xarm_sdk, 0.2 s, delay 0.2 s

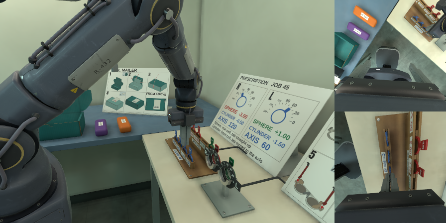R 524 -257 70, 0 1 -100, 84 -54 0, 2. L 377 -27 327, 0 0 -100, 0 -100 0, 110. Base. Camera 25 -614 383, 71 63 -31, 66 -75 -1
right.set_servo_cartesian([523.8, -257.0, 70.2, -179.7, -0.2, 57.0])
right.set_gripper_position(16)
left.set_servo_cartesian([377.2, -27.4, 327.1, -179.9, 0.1, 0.0])
left.set_gripper_position(850)
base.move(0.0, 0.0, 0.0)

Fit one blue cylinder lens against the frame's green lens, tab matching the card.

right.set_servo_cartesian([523.3, -257.7, 95.5, -179.9, -0.6, 57.0])
right.set_gripper_position(0)
left.set_servo_cartesian([377.1, -27.4, 327.1, -179.9, 0.1, 0.0])
base.move(-0.1, 0.0, 0.0)
